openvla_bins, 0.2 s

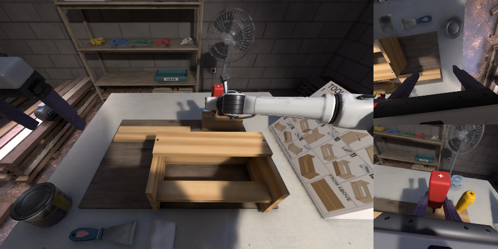R 132 -101 659, -1 -17 99, 100 0 1, 42. L -325 -1 352, 0 53 85, -100 0 0, 112. Base. Head 0 43. Camera 528, 0 -73 -68

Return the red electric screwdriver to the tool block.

128 130 130 127 128 128 127 128 128 128 128 128 128 222 128 128 128 128 128
